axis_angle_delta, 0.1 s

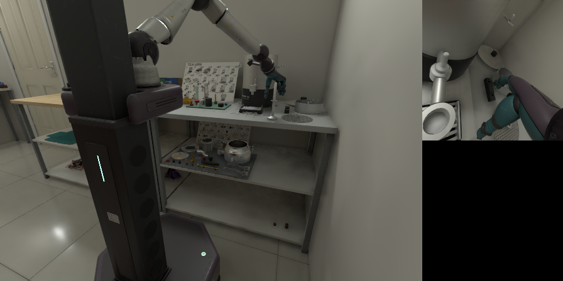R 623 -361 880, 4 -5 -100, 81 -59 6, 96, tips 15 -12 123, 23 106 124, 6 107 125, -10 40 66, -21 39 60. Base. Camera -475 -471 1044, 85 37 -37, 39 -92 -2

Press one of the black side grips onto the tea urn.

position: 2.1 -2.5 -1.0; rotation: -0.25 0.16 0.95 12.1; thumb: 0.0 0.0 0.0; index: 0.0 0.0 0.0; middle: 0.0 0.1 0.0; ring: 0.0 0.0 0.0; little: 0.0 0.0 0.0
base: 0.0 0.0 0.0
